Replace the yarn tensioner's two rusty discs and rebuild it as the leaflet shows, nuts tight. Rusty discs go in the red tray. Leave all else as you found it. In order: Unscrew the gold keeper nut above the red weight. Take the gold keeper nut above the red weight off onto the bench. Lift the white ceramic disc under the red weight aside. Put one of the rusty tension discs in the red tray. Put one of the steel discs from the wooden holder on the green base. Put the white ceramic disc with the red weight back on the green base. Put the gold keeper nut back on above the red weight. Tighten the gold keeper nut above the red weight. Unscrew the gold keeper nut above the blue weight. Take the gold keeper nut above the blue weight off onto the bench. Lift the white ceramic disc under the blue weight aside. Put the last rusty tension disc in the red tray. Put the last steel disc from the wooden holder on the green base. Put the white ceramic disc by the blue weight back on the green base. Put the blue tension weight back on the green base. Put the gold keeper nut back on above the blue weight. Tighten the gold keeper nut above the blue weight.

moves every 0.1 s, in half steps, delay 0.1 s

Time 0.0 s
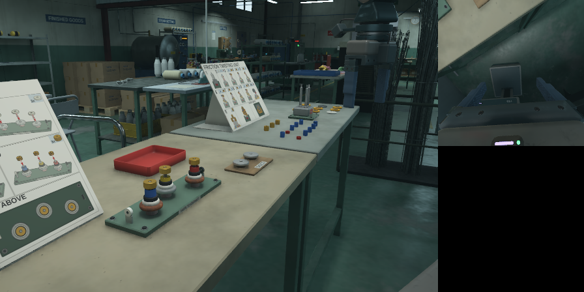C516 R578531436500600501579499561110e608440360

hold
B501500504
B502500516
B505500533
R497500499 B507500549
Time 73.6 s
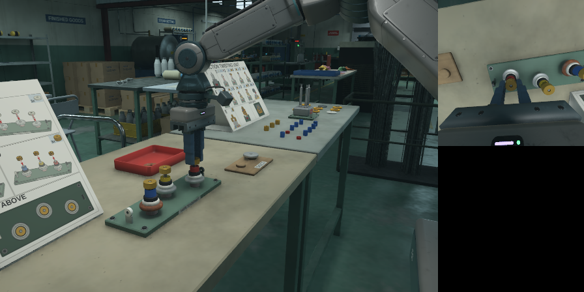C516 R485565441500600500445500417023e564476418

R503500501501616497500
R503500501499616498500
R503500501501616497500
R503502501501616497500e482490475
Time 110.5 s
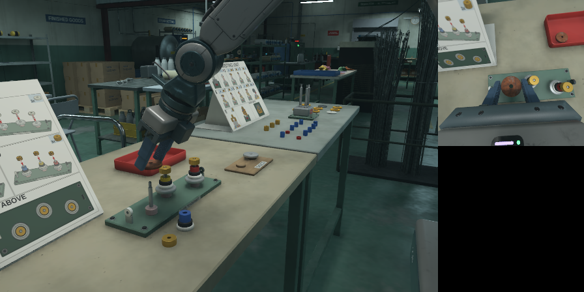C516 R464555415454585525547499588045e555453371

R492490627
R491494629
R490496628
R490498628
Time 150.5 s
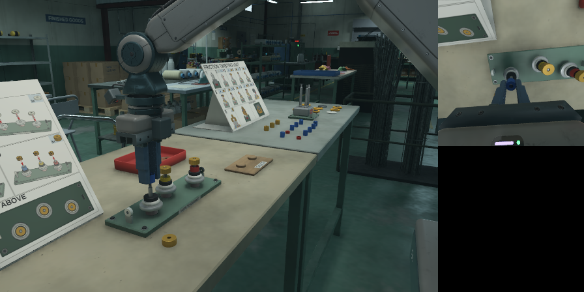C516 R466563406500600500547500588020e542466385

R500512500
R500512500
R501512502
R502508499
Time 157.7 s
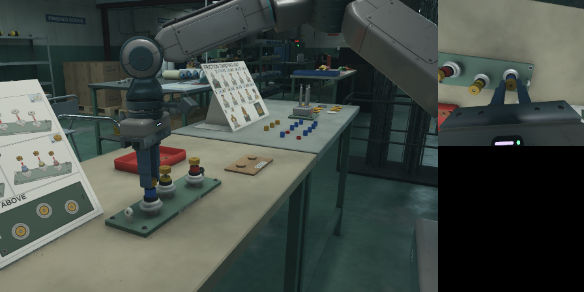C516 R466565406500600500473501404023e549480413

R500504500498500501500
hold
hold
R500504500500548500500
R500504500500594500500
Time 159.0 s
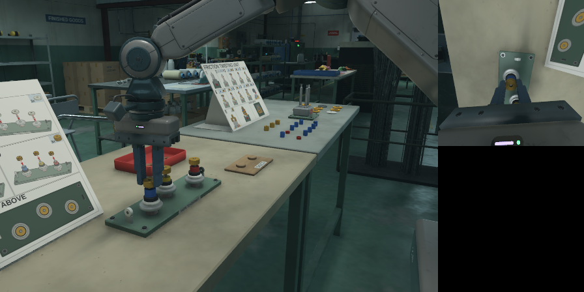C516 R465565406499600500405499531023e547472400

R503506501501618497500
R503506501499616498500
R503506501499616498500
R503506501498616496500
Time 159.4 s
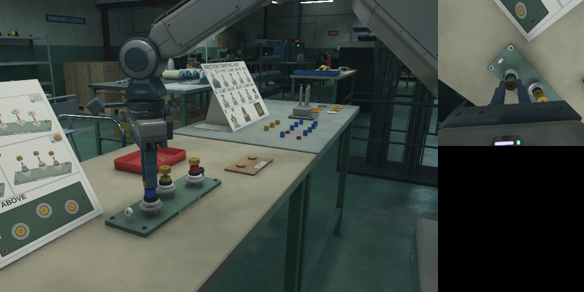C516 R465565406499600500470499596023e544468393

R503506501498616496500e487496475
R503506501499618498500
R503506501499618498500
R503506501499616498500
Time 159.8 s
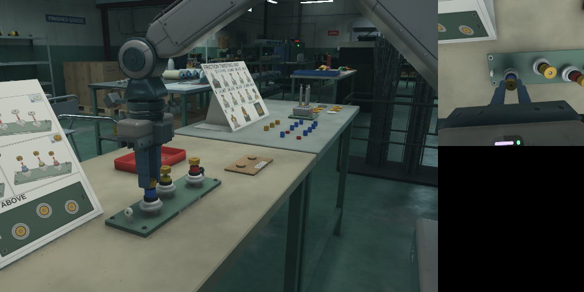C516 R465565406499600500553500585023e542467386

R503506501499616498500
R503506501499618498500
R503506501499618498500
R503506501499616498500
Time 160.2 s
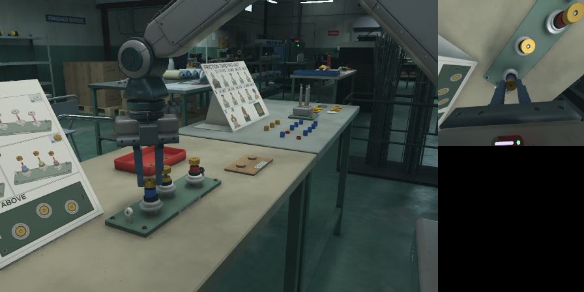C516 R465565406499600500599501516023e539466379

R503506501499616498500e487504477
R503506501501616497500
R503506501501616497500
R501506502499618498500
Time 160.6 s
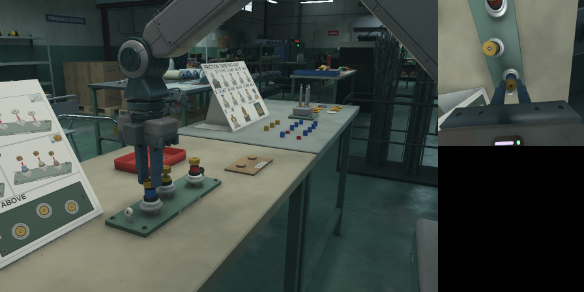C516 R466565406499600500577501437023e537466374

R501506502499618498500
R501506502499616498500
R501506502499616498500
R501506502499610498500
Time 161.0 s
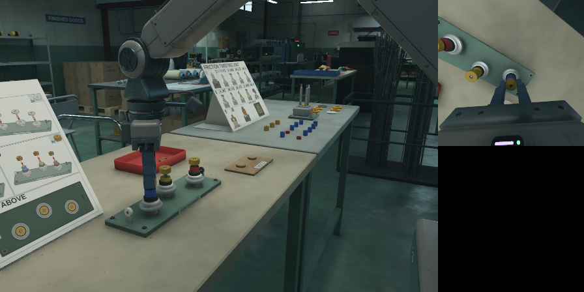C516 R466565406499600500503500400023e534467367

R501506502499580498500e481514467
R501506502499546498510
R501506502499522498508e488510483
hold
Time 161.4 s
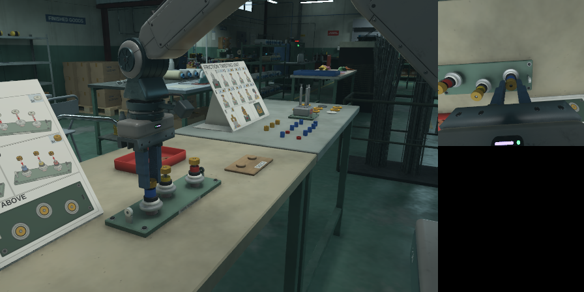C516 R466565406499600500454500411033e531469361

hold
hold
hold
hold
R500498500500452500500
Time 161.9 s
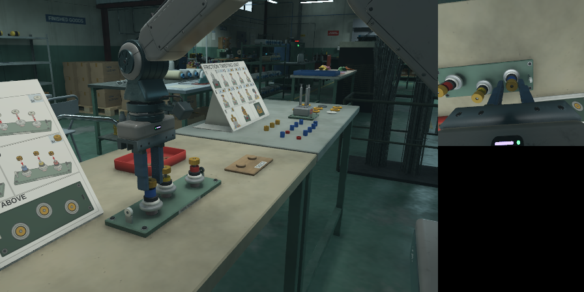C516 R466566406500600500453500412031e530469360

R500498500500404500500
R501498502500386500500
R500498500498386501500
R500500500499384503500
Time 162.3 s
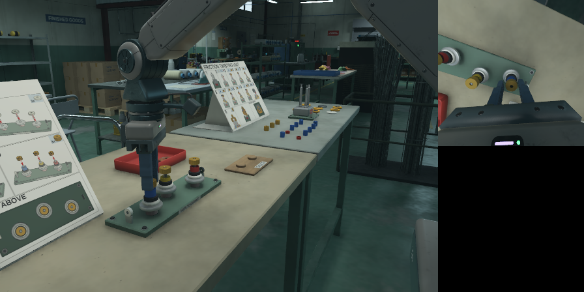C516 R466565406500600500506500400031e532468364

R500500500499384503500
R500500500500384500500
R500500500500386500500
R500500500498386501500
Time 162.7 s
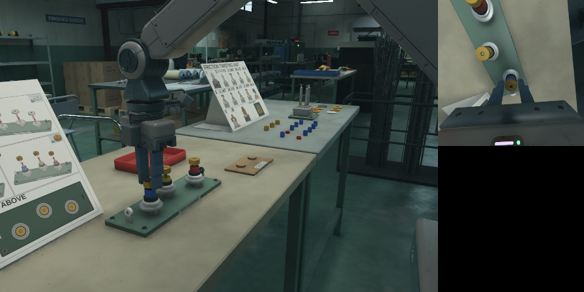C516 R466565406500600500579500439031e535467370

R502498499498384501500
R500500500500384500500
R500500500500384500500
R500500500498386501500
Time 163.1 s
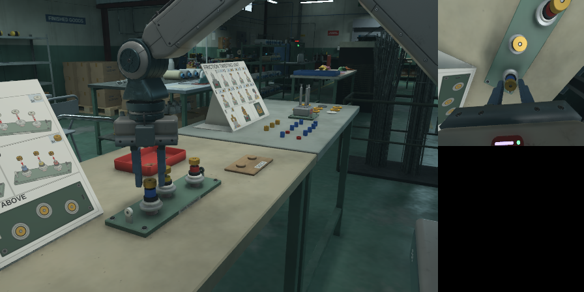C516 R466565406500600500598500520031e538466376

R500500500498386501500
R500500500498384501500
R500500500500384500500
R500500500500386500500
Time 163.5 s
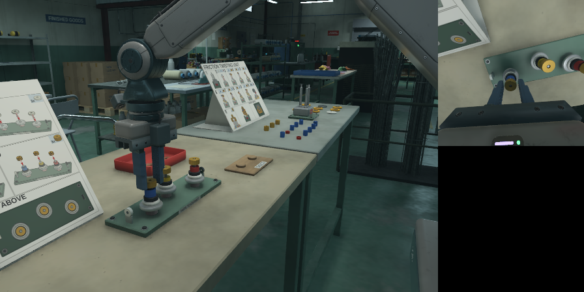C516 R466565406500600500559500581031e540466382

R502500499498386501500
R500500500498384501500
R500500500499384503500e515508537
R500500500499384503500
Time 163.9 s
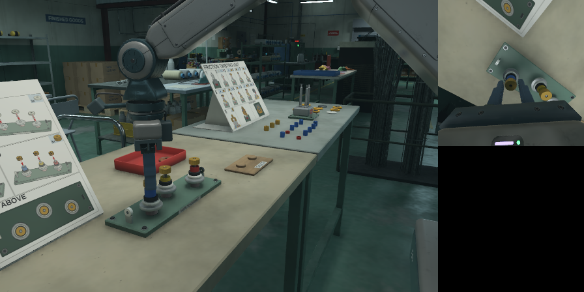C516 R466565406500600500467500594031e542468389

R500500500500386500500
R500500500500386500500
R500500500500384500500
R501500502499384503500
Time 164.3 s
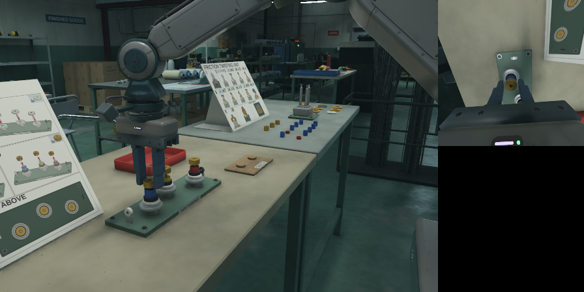C516 R466565406500600500407500538031e545470396

R500500500499386503500
R500498500500386500500
R501500497500384500500
R499500498498384501500
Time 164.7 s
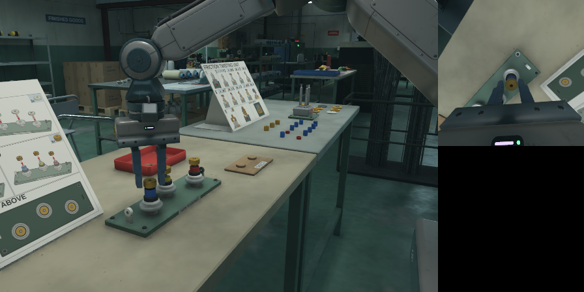C516 R466565406500600500411500455031e547473403

R500500500498390501500e510524537
R501500502500422500500
R500500500500456500468
R499500498500482500500
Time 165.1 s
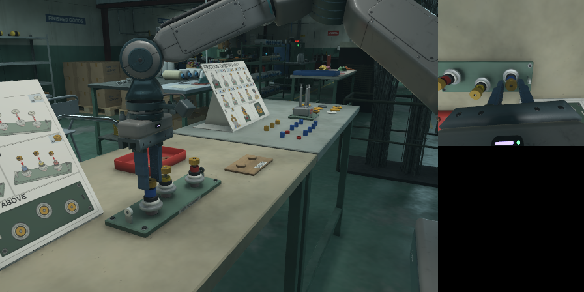C516 R466565406500600500465500406031e548477409

hold
R500500500500500500500
hold
hold
R500500500500548500500
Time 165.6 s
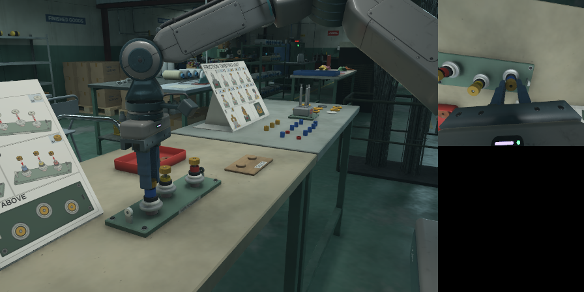C516 R466565406500600500473500404023e548478410

R500500500500594500500
R501500502500614500500
R501500502502616499500
R501500502502616499500
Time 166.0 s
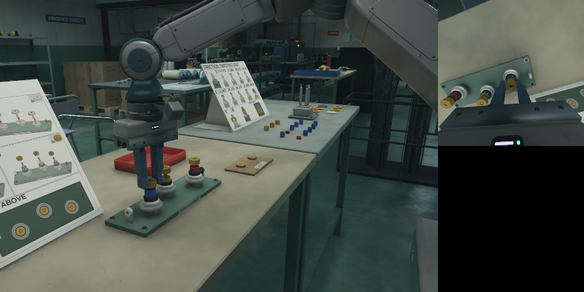C516 R466565406500600500427500432023e548474405

R501500502501616497500
R501500502501614497500
R501500502501614497500
R501500502501616497500e492490473
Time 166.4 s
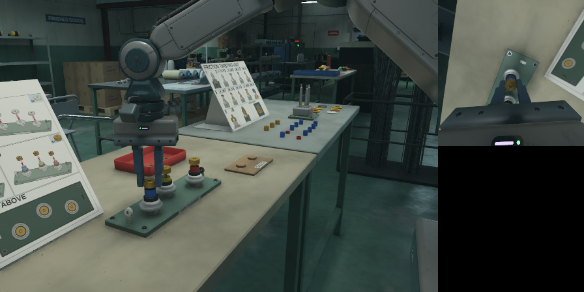C516 R466565406500600500401500510023e545471398

R501500502501616497500
R501500502501616497500
R503500501501616497500
R503502501501616497500
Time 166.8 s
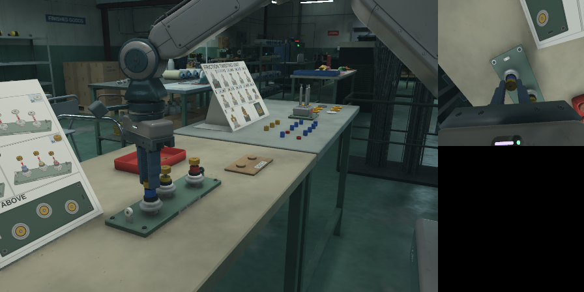C516 R465565406499600500443499582023e544468392

R503502501499614498500
R503502501499614498500
R503502501498616496500
R503502501498616496500
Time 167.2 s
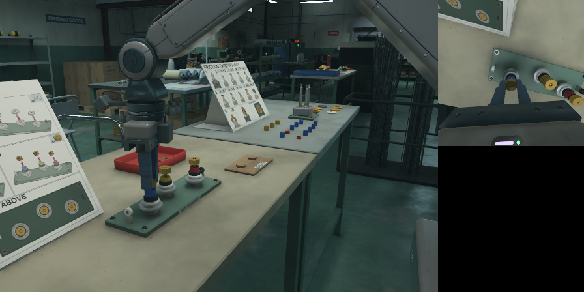C516 R465565406499600500524500597023e541466384

R503502501499616498500
R503502501499616498500
R503502501499614498500
R503502501501614497500
